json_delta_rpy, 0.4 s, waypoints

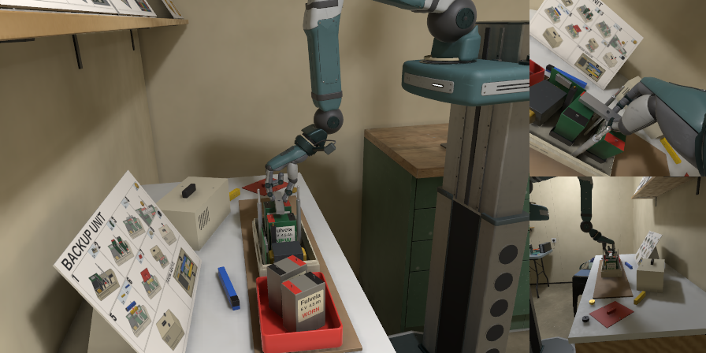R 530 11 150, 15 11 -98, 98 -17 13, 7, tips 16 32 125, 15 62 125, 6 45 63. Camera 785 1007 587, -20 -92 -35, -97 23 -5

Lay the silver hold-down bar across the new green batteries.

{"arm": {"position": {"x": -0.1, "y": 0.1, "z": -10.4}, "grip": 0.00, "thumb": {"thumb_x": 1.1, "thumb_y": 10.6, "thumb_z": -2.8}, "index": {"index_x": 1.7, "index_y": -10.0, "index_z": -3.1}, "middle": {"middle_x": 0.0, "middle_y": 0.1, "middle_z": 0.0}}}
